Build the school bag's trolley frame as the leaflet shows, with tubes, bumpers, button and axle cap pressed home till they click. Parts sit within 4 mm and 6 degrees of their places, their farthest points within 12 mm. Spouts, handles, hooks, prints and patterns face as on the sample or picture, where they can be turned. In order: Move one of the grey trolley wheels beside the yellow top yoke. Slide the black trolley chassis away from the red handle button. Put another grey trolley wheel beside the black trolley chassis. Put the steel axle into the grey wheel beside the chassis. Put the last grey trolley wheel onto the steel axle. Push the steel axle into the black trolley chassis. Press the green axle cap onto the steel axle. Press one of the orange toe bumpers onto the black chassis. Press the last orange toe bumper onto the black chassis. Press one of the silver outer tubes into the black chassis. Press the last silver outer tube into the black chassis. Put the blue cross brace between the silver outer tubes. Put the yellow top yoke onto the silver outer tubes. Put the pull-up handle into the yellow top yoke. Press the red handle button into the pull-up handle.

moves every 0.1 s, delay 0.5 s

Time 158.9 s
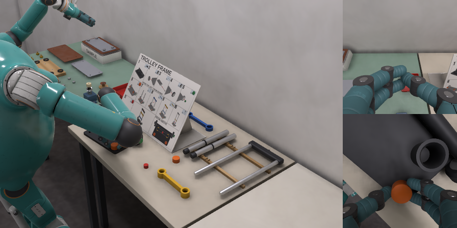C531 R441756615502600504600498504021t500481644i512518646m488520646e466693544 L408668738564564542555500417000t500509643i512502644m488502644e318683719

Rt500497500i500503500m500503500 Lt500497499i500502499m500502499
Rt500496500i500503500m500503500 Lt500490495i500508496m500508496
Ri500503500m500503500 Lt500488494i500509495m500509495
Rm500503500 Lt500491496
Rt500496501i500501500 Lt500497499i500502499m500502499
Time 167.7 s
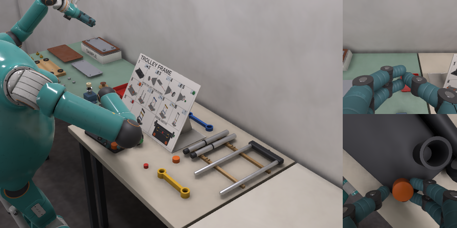C531 R441755614502600504600498505028t500476645i512522646m488520646e466693543 L408668738564564542555500417000t500511643i512501644m488501644e318683719

Lt500501500i500499500m500499500
Lt500493497i500505497m500505497
Lt500488495i500509495m500509495
Rt500510497i500491498m500495499
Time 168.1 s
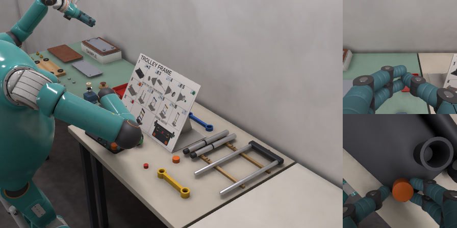C531 R441756614502600504600498505027t500477645i512522646m488520646e465694543 L408668738564564542555500417000t500511643i512501645m488501645e318683719

Rt500501500i500499500m500499500 Lt500494498i500505498m500505498
Rt500499500i500501500m500501500 Lt500501500i500500501m500500501
Rt500497500i500503500m500503500 Lt500505502i500497502m500497502
Rt500496500i500504500m500505500
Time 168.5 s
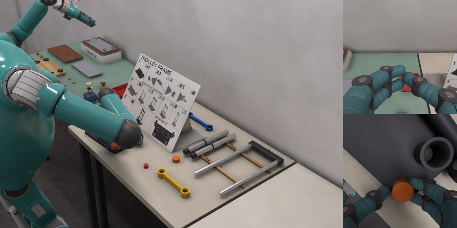C531 R441756614502600504600498505027t500477645i512522646m488520645e465694543 L408668738564564542555500417000t500511643i512501644m488501644e318683719

hold
Ri500504501m500505501 Lt500497499i500502499m500502499
R500502500i500504501m500505501 Lt500490496i500507496m500507496
Ri500504501 Lt500488494i500509495m500509495
